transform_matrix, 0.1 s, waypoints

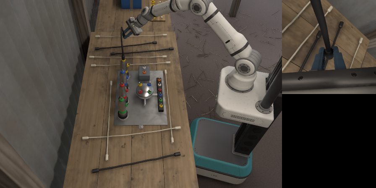R 824 -163 990, 65 23 -72, 70 -54 46, 18. Base. Camera 337 1122 2057, 18 -61 -77, -96 -28 0
matrix: 0.285 0.703 0.652 0.824 0.809 -0.541 0.230 -0.163 0.514 0.462 -0.723 0.990; gripper: 0.018
base: 0.000 0.000 0.000

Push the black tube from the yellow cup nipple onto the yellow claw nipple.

matrix: 0.356 0.697 0.622 0.787 0.768 -0.598 0.229 -0.143 0.531 0.397 -0.748 1.020; gripper: 0.000
